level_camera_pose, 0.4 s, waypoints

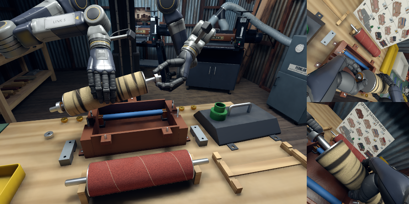R -140 225 464, -5 100 -3, 29 -1 -96, 65, tips 16 8 124, 21 88 126, 5 89 125, -12 89 122, -27 85 109. L 16 186 502, -95 21 -24, -30 -80 52, 24, tips 26 -28 124, 22 -68 125, 5 -66 124, -10 -43 56, -22 -42 51. Base. Camera 397, 0 48 88, 100 0 0
R465556366495600497529499404065t500500500i500500500m500500500r500500500l500500500 L504547375405521476470420552024t500500500i500500500m500500500r500500500l500500500 B500500500

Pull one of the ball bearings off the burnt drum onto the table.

R465555366495600497529499404050t500553483i498470496m501482497r500493499l501497500 L505546375405520476470464589009t487474490i499515495m501510496l501500500
